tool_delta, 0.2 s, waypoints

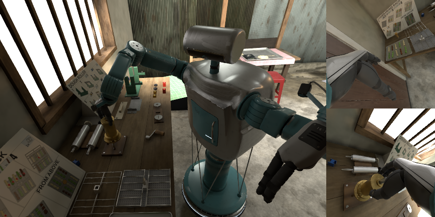R -282 468 622, 0 100 0, -70 0 71, 52, tips 17 13 125, 21 79 125, 3 80 125. L 228 336 216, 0 100 0, 88 0 47, 96, tips 15 12 123, 21 -106 124, 4 -106 125. Base. Camera 642, -3 56 83, 100 6 0

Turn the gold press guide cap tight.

R499500499500500504509t498494500i500506500m500505500 L500500500 B501501500
